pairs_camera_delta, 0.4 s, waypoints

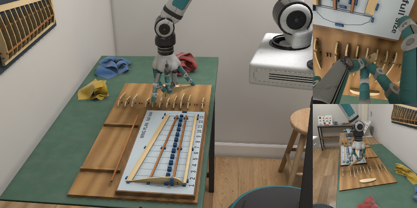R 43 -56 1741, 6 89 46, -61 -33 72, 2, tips 0 -8 146, 89 -29 145, 7 8 147, -6 7 147, -99 -32 141. Base. Camera 840, -5 -89 -46

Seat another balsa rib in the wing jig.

position x=+1 y=+43 z=-83 rotation rx=-1.5 ry=-23.4 rz=-12.2 grip=-2 thumb thumb_x=+0 thumb_y=+7 thumb_z=-5 index index_x=+0 index_y=+0 index_z=+0 middle middle_x=-6 middle_y=-7 middle_z=-5 ring ring_x=+7 ring_y=-7 ring_z=-5 little little_x=-1 little_y=+0 little_z=-1 | base forward=+0 left=+0 turn_left=+0.0
